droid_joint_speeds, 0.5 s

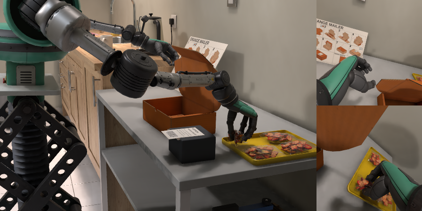R joints 52 38 -60 72 37 -50 37, 626 -235 808, 0 0 -100, 100 0 0, 15, tips 15 17 125, 21 47 125, 3 47 125, -13 47 121, -28 49 110. L joints 60 75 -71 103 61 -20 82, 581 270 986, 32 -70 -64, -91 -41 -1, 30, tips 15 -25 124, 21 -69 125, 4 -69 125, -12 -70 121, -27 -72 109. Torso joints 298. Base. Camera -42 -1318 1249, 32 91 -26, 94 -33 0

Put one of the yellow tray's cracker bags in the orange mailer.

[0.14, 0.13, 0.11, 0.31, 0.13, -0.34, -0.03, 0.88, 0.000, 0.000, 0.000, 0.000, 0.000, 0.000, 0.000, 0.000, 0.000, 0.000, 0.000, 0.000, 0.000, 0.000, 0.000, 0.00, 0.00, 0.00, 0.00, 0.00, 0.00, 0.00, 0.69, 0.000, 0.000, 0.000, 0.000, 0.000, 0.000, 0.000, 0.000, 0.000, 0.000, 0.000, 0.000, 0.000, 0.000, 0.000, 0.000, 0.000, 0.000, 0.000]
